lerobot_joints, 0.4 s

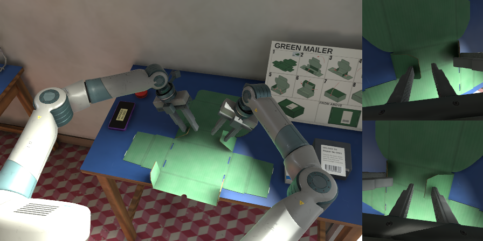R joints 84 32 -81 74 -78 78 -141, 730 -140 63, 0 42 -91, 0 -91 -42, 43. L joints 91 17 -95 69 109 -67 48, 731 -19 61, 0 -41 -91, 0 -91 41, 43. Torso joints 600. Base. Camera -36 -312 1080, 59 25 -76, 32 -94 -6
{"right_j1.pos": 84.1, "right_j2.pos": 32.3, "right_j3.pos": -80.9, "right_j4.pos": 73.7, "right_j5.pos": -77.8, "right_j6.pos": 78.2, "right_j7.pos": -140.6, "right_grip.pos": 34, "left_j1.pos": 91.3, "left_j2.pos": 16.8, "left_j3.pos": -94.9, "left_j4.pos": 68.6, "left_j5.pos": 108.6, "left_j6.pos": -67.2, "left_j7.pos": 48.0, "left_grip.pos": 34, "t1.pos": 599.7, "forward.pos": 0.0, "left.pos": 0.0, "turn_left.pos": 0.0}

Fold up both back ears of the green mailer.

{"right_j1.pos": 92.2, "right_j2.pos": 38.4, "right_j3.pos": -84.5, "right_j4.pos": 86.8, "right_j5.pos": -81.0, "right_j6.pos": 88.0, "right_j7.pos": -131.1, "right_grip.pos": 45, "left_j1.pos": 101.5, "left_j2.pos": 21.4, "left_j3.pos": -100.0, "left_j4.pos": 82.3, "left_j5.pos": 107.2, "left_j6.pos": -75.7, "left_j7.pos": 58.6, "left_grip.pos": 45, "t1.pos": 597.9, "forward.pos": 0.2, "left.pos": -0.1, "turn_left.pos": 0.0}
